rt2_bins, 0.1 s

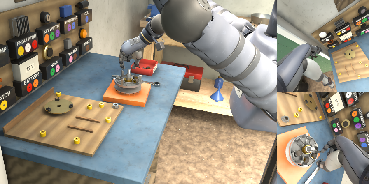R 527 -201 113, 11 -29 -95, 94 35 0, 16, tips 15 25 125, 15 68 126, 6 44 74, -10 40 66, -22 39 59. L 580 120 443, 0 0 -100, -100 -9 0, 96, tips 15 12 123, 21 -106 124, 4 -106 125, -13 -107 122, -28 -104 102. Base. Camera 331 877 570, 12 -88 -46, -98 -17 6

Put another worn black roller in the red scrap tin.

0 128 129 127 127 128 126 214 128 128 128 128 128 128 128 128 128 128 128 128 128 128 128 128 128 128 128 128 128 0 128 128 128 128 128 128 128 128 128 128 128 128 128 128 128 128 128 128
